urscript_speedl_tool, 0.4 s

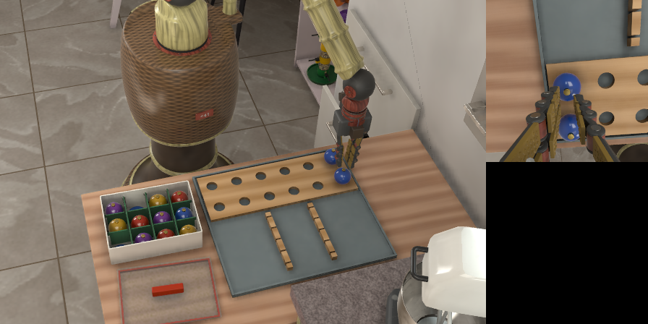R 327 1455 1383, 0 100 1, -97 0 -25, 19. Base. Camera 1557, 2 73 68, 100 -3 0

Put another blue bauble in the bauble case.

speedl(in_tool([-0.001, -0.002, 0.045, 0.00, 0.00, 0.00]), a=5)
rq_move(219)
set_base([0.000, 0.000, 0.000])
